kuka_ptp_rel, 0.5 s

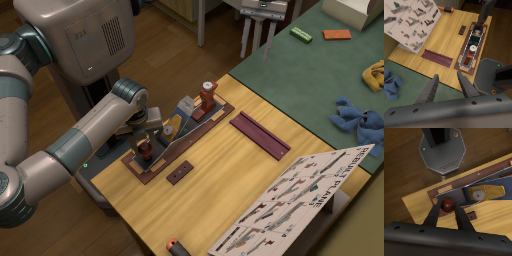R joints 95 32 -91 133 -86 88 -49, 420 -102 68, 0 0 -100, 51 86 0, 40. L joints 114 81 -96 128 -70 72 -12, 471 323 193, 25 -44 -86, -87 -50 0, 58. Torso joints 639. Base. Camera 906 -346 959, -41 37 -83, 70 71 -3

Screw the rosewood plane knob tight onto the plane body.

R: PTP_REL {A1 0.86, A2 -0.07, A3 -0.98, A4 -0.07, A5 0.18, A6 -0.84, A7 -0.05}
R: GRIP(1.2)
L: PTP_REL {A1 0.23, A2 -0.13, A3 0.16, A4 -0.22, A5 0.29, A6 0.30, A7 0.02}
SET_torso({t1 -2.9})
